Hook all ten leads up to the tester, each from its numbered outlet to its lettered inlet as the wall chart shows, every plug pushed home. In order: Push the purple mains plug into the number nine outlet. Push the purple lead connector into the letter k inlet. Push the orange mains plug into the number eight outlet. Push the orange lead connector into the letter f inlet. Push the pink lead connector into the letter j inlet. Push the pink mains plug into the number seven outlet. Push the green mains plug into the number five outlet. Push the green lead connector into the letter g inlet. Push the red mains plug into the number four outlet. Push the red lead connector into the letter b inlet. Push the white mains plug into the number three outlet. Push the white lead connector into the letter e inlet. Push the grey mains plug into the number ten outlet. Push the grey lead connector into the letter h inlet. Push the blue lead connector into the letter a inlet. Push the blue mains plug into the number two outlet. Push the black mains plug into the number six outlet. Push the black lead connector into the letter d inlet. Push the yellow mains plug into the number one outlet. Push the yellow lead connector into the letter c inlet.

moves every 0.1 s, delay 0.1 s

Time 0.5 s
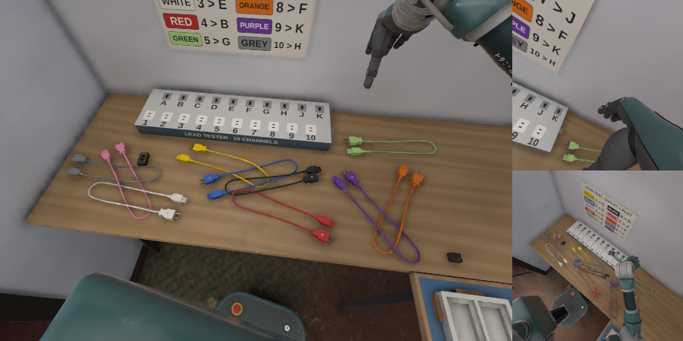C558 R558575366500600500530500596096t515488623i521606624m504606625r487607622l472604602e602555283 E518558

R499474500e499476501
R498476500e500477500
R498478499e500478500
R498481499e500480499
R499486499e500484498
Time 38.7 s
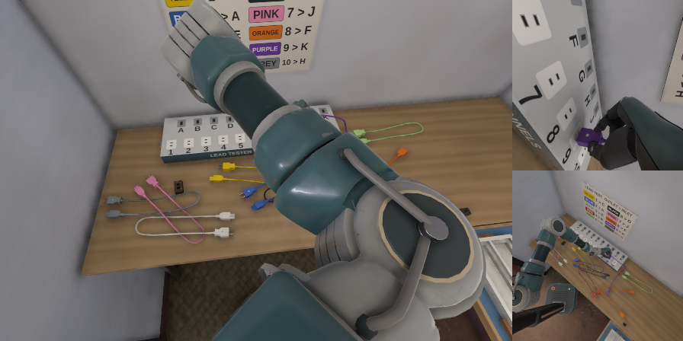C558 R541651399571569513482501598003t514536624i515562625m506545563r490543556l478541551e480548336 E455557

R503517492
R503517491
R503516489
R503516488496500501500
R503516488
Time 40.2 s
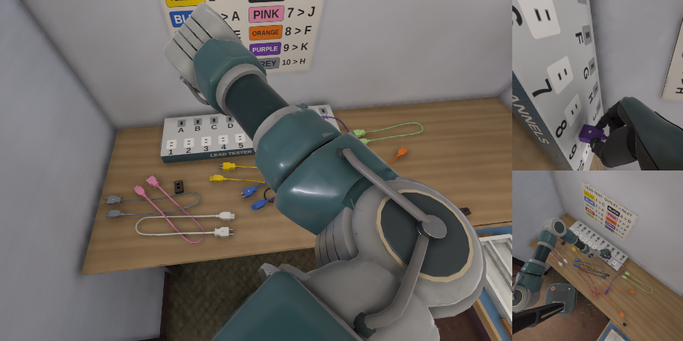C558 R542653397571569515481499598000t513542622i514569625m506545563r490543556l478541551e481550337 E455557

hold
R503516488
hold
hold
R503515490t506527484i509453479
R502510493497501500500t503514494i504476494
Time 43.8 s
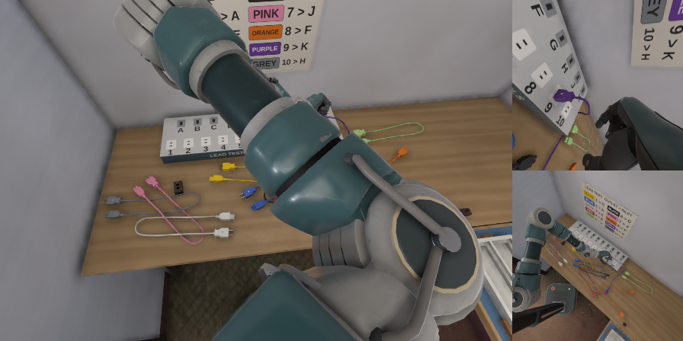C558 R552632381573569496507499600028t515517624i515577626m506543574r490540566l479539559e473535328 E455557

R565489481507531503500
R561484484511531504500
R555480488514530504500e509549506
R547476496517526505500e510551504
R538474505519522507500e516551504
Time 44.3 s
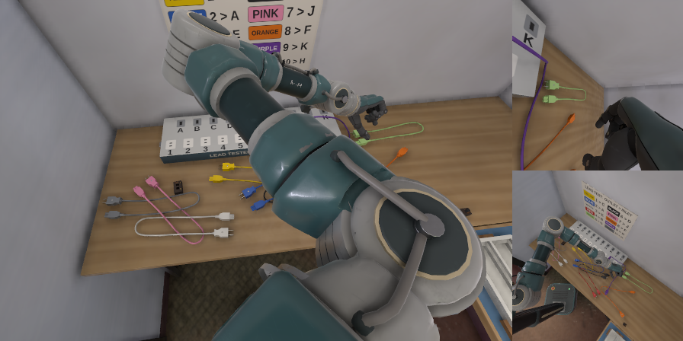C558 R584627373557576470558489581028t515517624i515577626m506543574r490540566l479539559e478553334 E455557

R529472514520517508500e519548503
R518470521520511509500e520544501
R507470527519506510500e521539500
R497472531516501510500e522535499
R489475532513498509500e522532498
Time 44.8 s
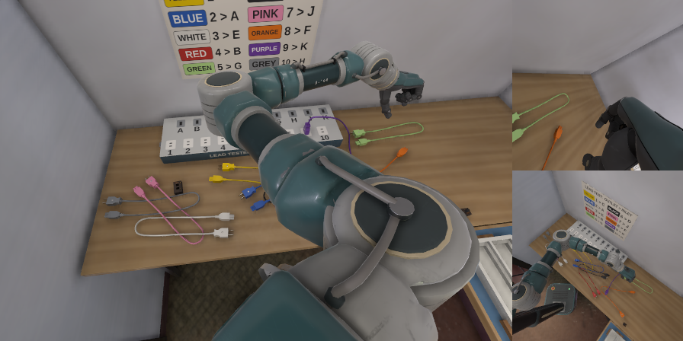C558 R595613383537592485580477556028t515517624i515577626m506543574r490540566l479539559e487575335 E455557

R483479530511495509500e520528497
R479483526508494509500e519524498
R478488521505493508500e517520498
R480491516503493506500e514515498
R484494511502495504500e511511498
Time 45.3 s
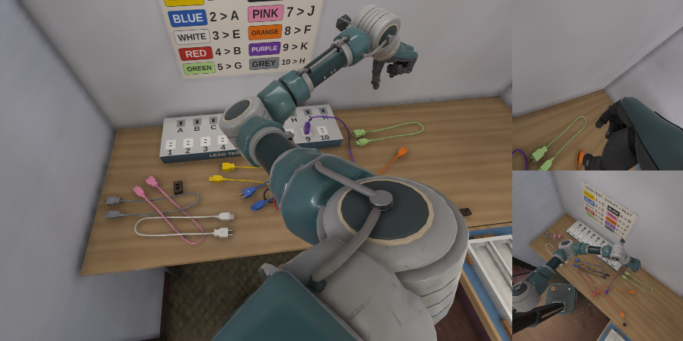C558 R586604398522598502579481559028t515517624i515577626m506543574r490540566l479539559e496589334 E455557

R489496506501497503500e508507499
R494498502
hold
hold
hold
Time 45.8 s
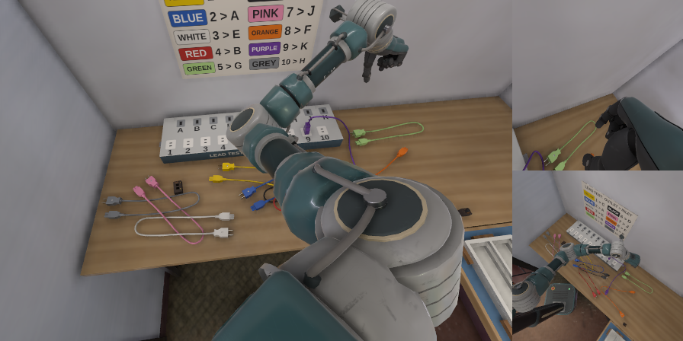C558 R580602402517598504576484562028t515517624i515577626m506543574r490540566l479539559e499592333 E455557

R501499498
R502500497
R504500496501501500500e507506499
R506500495502502499500e510511497
R508500494503502499500e512514495
R509500493504502499500e515516494
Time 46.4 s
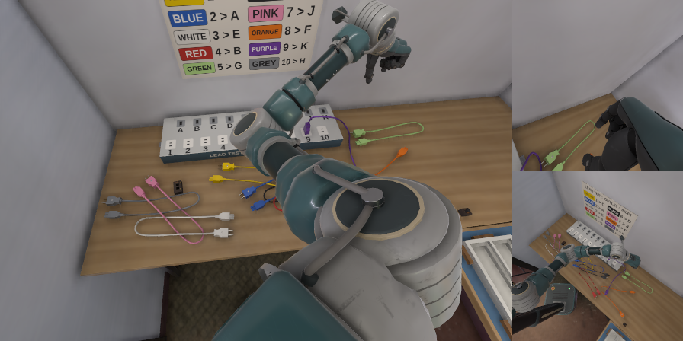C558 R582603401518598506577482561028t515517624i515577626m506543574r490540566l479539559e500594332 E455557

R511499492505503499500e518519492
R512499491505503498500e521521490
R512498491506503498500e525523488
R512497491506503498500e528524486
R511496491507502498500e531524484
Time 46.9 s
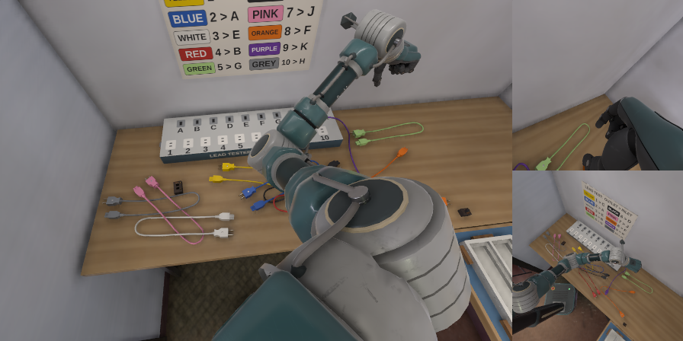C558 R588603398521597514580475555028t515517624i515577626m506543574r490540566l479539559e509605328 E455557

R510495490507501498500e534524481
R508493491507499498500e538523479
R504493491507498498500e541521477
R501494492506497498500e543519475
R497495492505496498500e544515473
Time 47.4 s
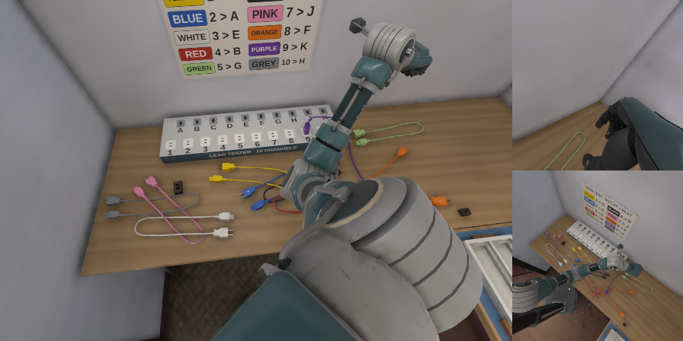C558 R592600395524594525578466551028t515517624i515577626m506543574r490540566l479539559e527617318 E455557

R493496492504495498500e546511472
R489498492503493499500e547507471
R486501492501492500500e547503471
R483505490499492501500e547498471
R480509488497492501500e546494471
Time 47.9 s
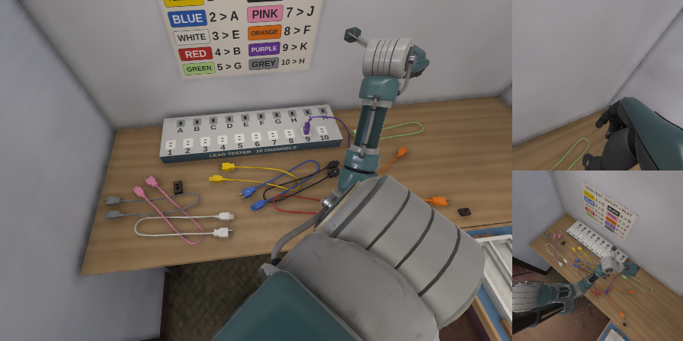C558 R587600392523592532572461558028t515517624i515577626m506543574r490540566l479539559e551623303 E455557

R478513485495491501500e544491472
R477516483493491501500e542487474
R478519480491492502500e540484476
R479521478490493502500e538481478
R480524475489494502500e535480480
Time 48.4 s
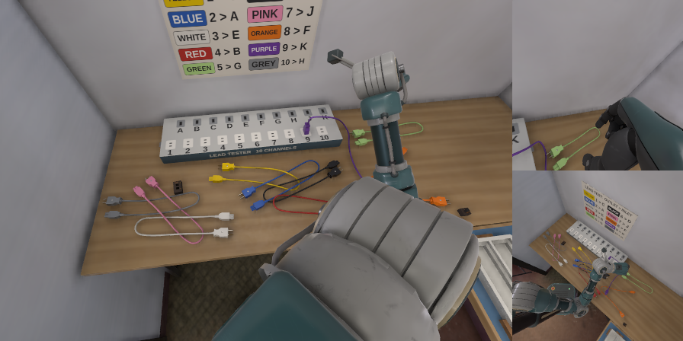C558 R577608383518595524563470571028t515517624i515577626m506543574r490540566l479539559e573618289 E455557

R482524473488495502500e531478482
R484524472488495502500e528478484
R486522471488496501500e525478486
R489521471488497500500e521479489
R491518472489498500500e518480491
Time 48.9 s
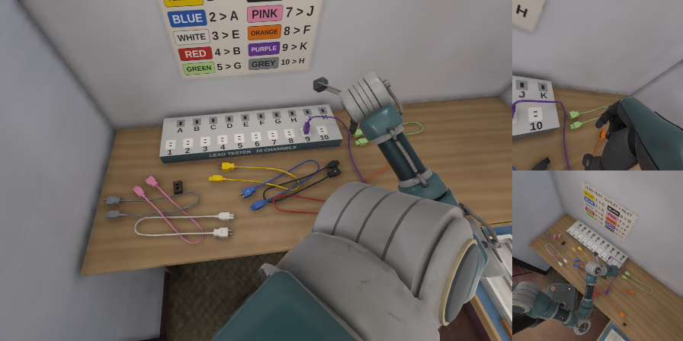C558 R569621368515599506558487581028t515517624i515577626m506543574r490540566l479539559e589607280 E455557

R493517474490499501500e515482492
R495514476491499500500e512485494
R496511480492499500500e510487496
R497508484494500500500e507490498
R498505489495500500500e505493499
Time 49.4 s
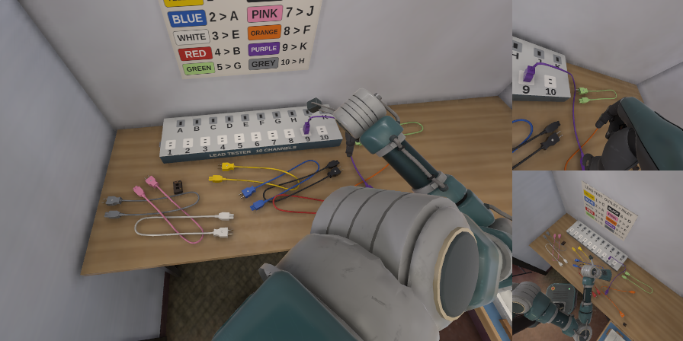C558 R566628355515598490556500583028t515517624i515577626m506543574r490540566l479539559e597598276 E455557

R499503494e502496500
hold
R499500499
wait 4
R498500500
R498500501
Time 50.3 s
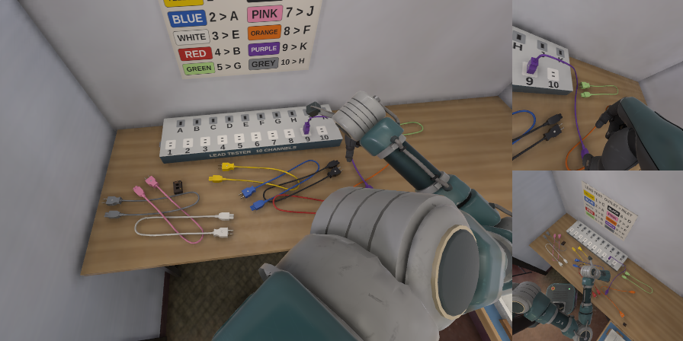C558 R566630353515598487556502583028t515517624i515577626m506543574r490540566l479539559e598596276 E455557

hold
hold
hold
R499499499 B500499500
B500493500
B499483500
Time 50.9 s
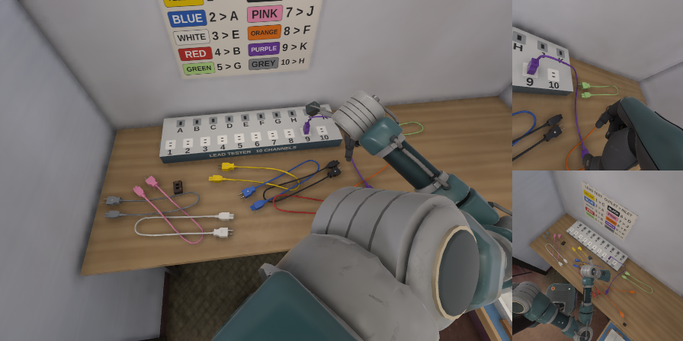C558 R566629353515598487556502583028t515517624i515577626m506543574r490540566l479539559e598596276 E455557

B499472500
B499463499
B499459499
B499460499
B499465500
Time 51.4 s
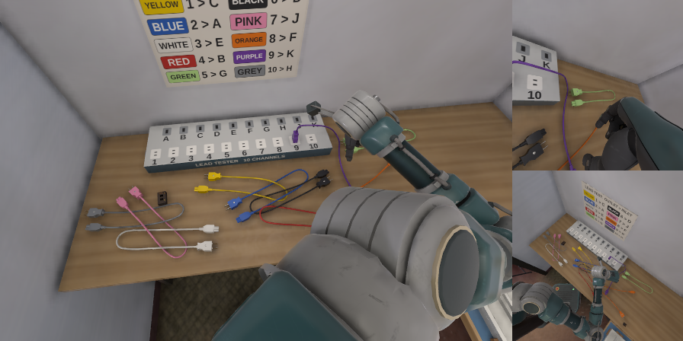C558 R566630354515598487556503583028t515517624i515577626m506543574r490540566l479539559e596596275 E455557

B499472500
B500483500
hold
hold
hold
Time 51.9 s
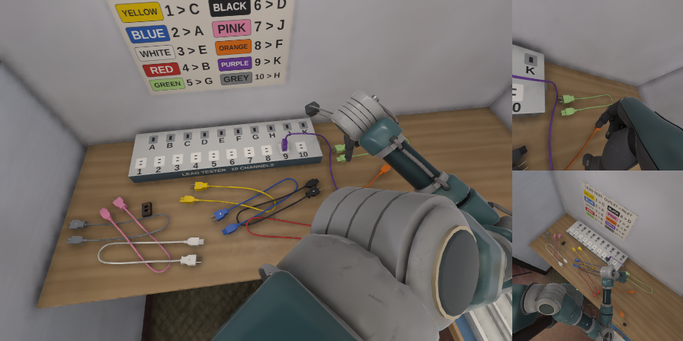C558 R565630353515598487556503583028t515517624i515577626m506543574r490540566l479539559e597596276 E455557

hold
hold
hold
hold
hold
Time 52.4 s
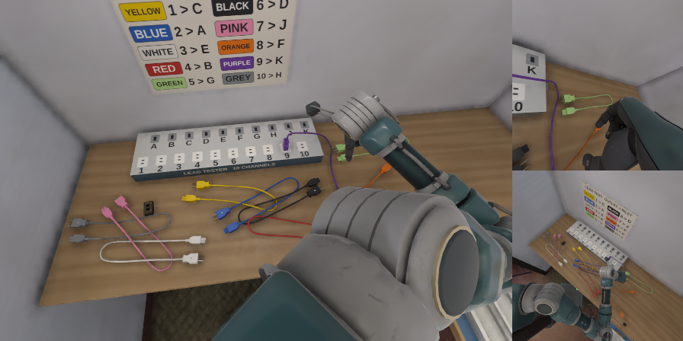C558 R566630353515598487556502583028t515517624i515577626m506543574r490540566l479539559e598596276 E455557

R500507491496508495500t500499500
R501515484492515490500t500497500i500502500
R501518482490517489500e501489528
R500517483490516490500e515455542
R501519482489516490500e515435556
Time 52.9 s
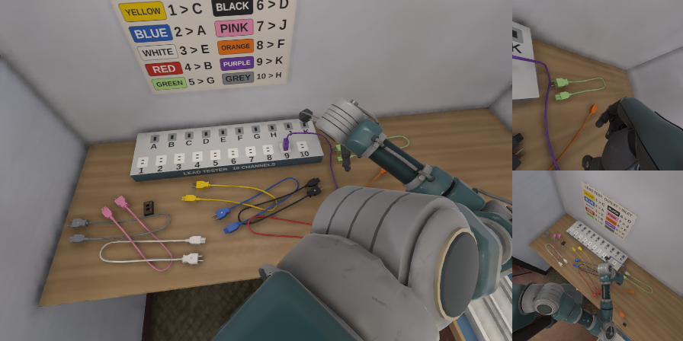C558 R567635347523594474571502570031t514515624i515578626m506543574r490540566l479539559e597595283 E455557

R502523480487518490500e503442558
R503526480486519491500e491463550
R503527480485519492500e484475545
R502529480485519493500e480480543
R504529480486519493500
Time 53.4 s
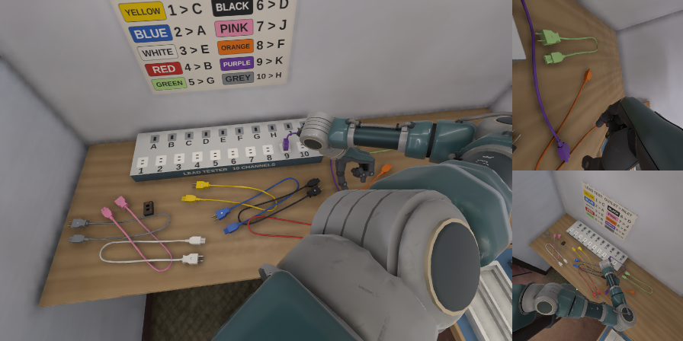C558 R570647336526580446590501544032t514514624i515579626m506543574r490540566l479539559e597571309 E455557

R504522485489514495500e485506518
R501511492494507498500e493508506
R500503496e498503501
hold
hold
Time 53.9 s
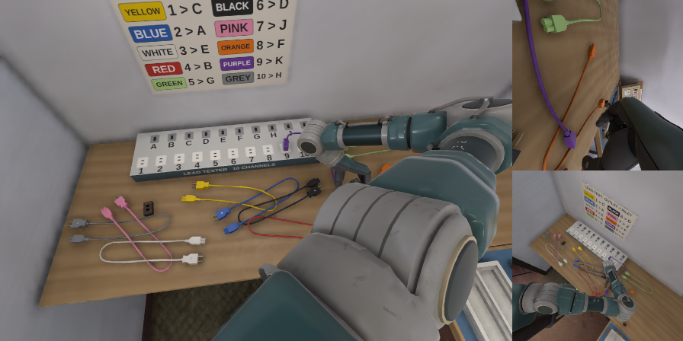C558 R571655331521570432596500529032t514514624i515579626m506543574r490540566l479539559e591571318 E455557

R501511496499500505500t500506500i500494500e501495501
R503521493498500510500e502492501
R505526491497500512500i500494500e503498497
R504524492497499511500t500504500i500494500
R503519491498499507500t500504500
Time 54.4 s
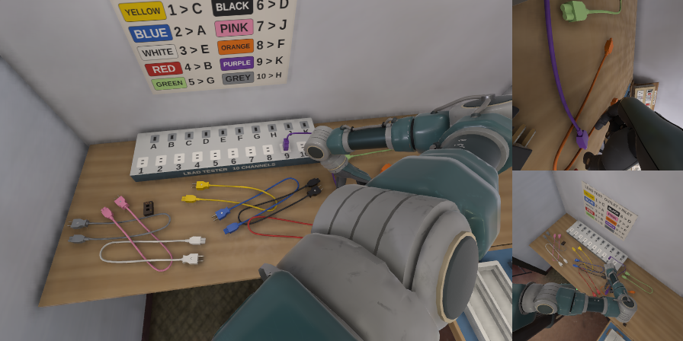C558 R572663328512570430595513529023t515520624i515573626m506543574r490540566l479539559e591569318 E455557

R502514491500500503500t500504500
R501508494i500496499
Rt501509498i501490497m500500498r500500498l500500499
Rt500501500i500501500m500500501r500500501l500500501
Rm500500501r500500501l500500501
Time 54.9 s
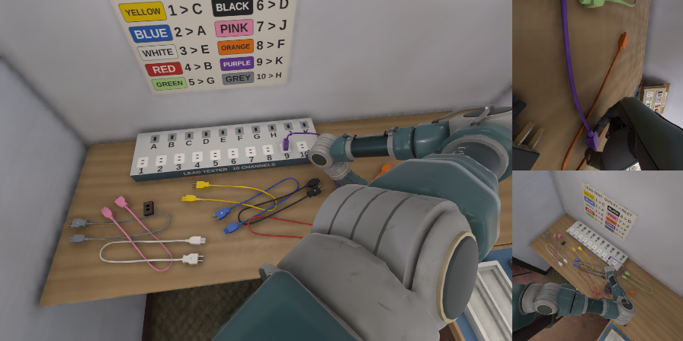C558 R573668326509570429594517529012t515527624i515564624m506543573r490540565l479539559e592572315 E455557

Rr500500501l500500501
Rt500501500i500502501
R499500499500501501500t500505500i500499501
R499500500499502501500i500498501
Rt500505500i500497500
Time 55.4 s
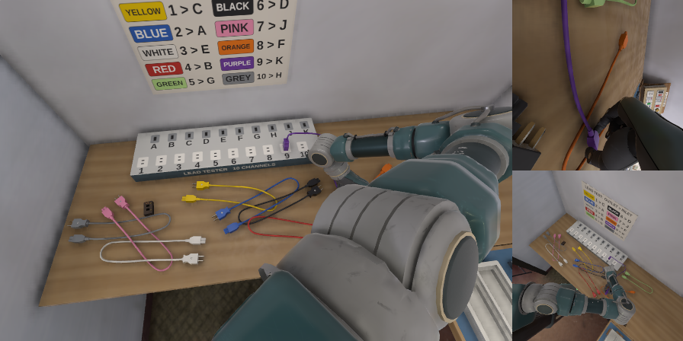C558 R573668326508570429594518528011t515528624i515565625m506543574r490540566l479539560e593572315 E455557

R499501499500501501500t500504500i501495500
Rt500499500i501495500
Rt501505499i501494499l500500499
Rt502516495i503484494m500500497r500500497l500500497
Rt503526490i505476489
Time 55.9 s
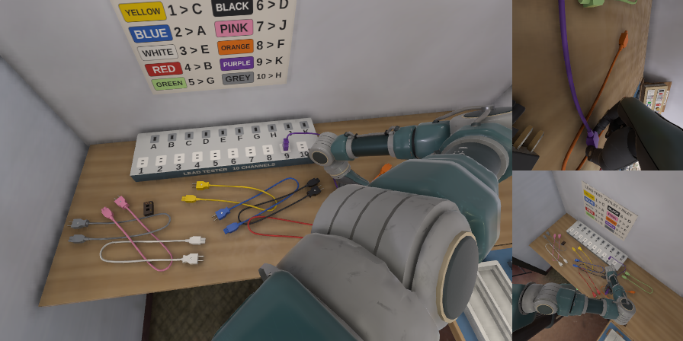C558 R573668326507569428595518527008t515530624i515563626m506543574r490540566l479539560e592572315 E455557

R498498499t503530487i505472487m500500497r500500497l501500497
R498486502502499501500t504531486i505471486m500500497r500500497l501501497
R497475506504496501500i501470486m500500497r500500497
R493469513509492501500t505523491i502476490m500500497r500500497l500501498e510484492
R491470520514488502500t503515495i502484494m500500497r500500497l500500498e515504476
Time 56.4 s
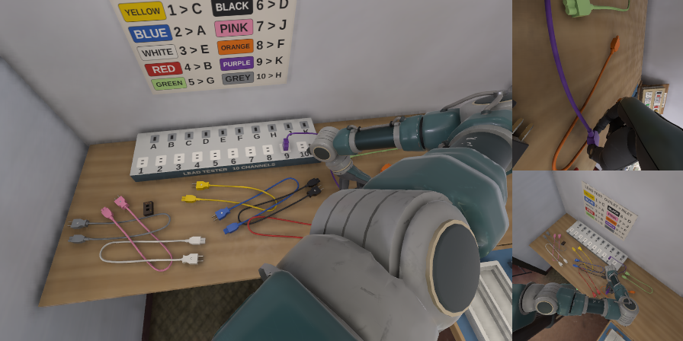C558 R572661328509572431593518531005t514533624i516562625m507543569r490540561l479540555e593566316 E455557

R491472527518485503500t503514495i502484494m500500497l500500498e517514468
R491474531520483504500t502518494i503481493m500500497r500501497l500501498e514517468
R490475534522482505500t502522492i504478491m500500497l500501498e512522465
R490475535522482507500t502525490i504475489e509526462
R489475536520483508500t502528488i505473487m500501498r499501499l500501499e505531462
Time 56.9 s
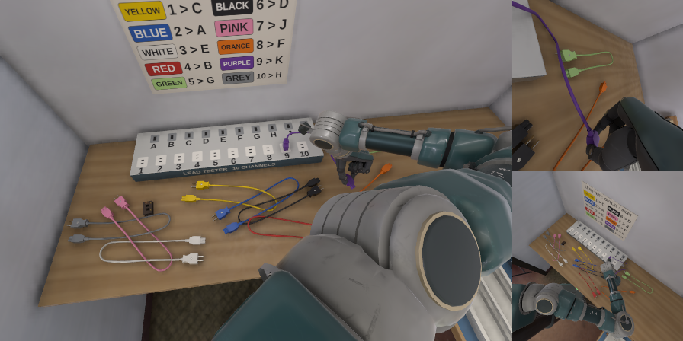C558 R567648345517591463579510561006t516532624i516562625m507543565r491541557l478541552e601572302 E455557

R488475537519484509500t503531486i504470485e499534466
R485476539516486509500m500501499r499501499e493534477
R483476540513488508500t506530487m500501499r500502499e492523494
R481477539511490508500t506527489i504473488e493510507
R480479537509491509500t506524491i504476490e495502512
